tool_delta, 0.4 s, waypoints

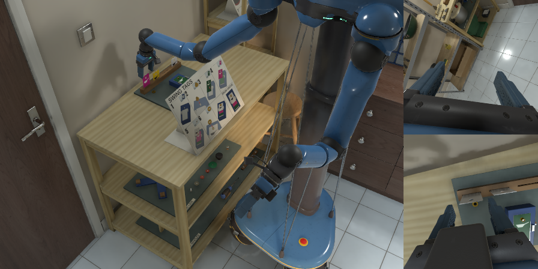R -335 1246 1770, -16 98 11, 59 0 81, 65. L 81 1073 773, -67 57 -47, 16 74 66, 94. Base. Camera 1380, -3 69 72, 100 4 0

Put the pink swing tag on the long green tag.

R493502520501502500493 L500500500 B500500500
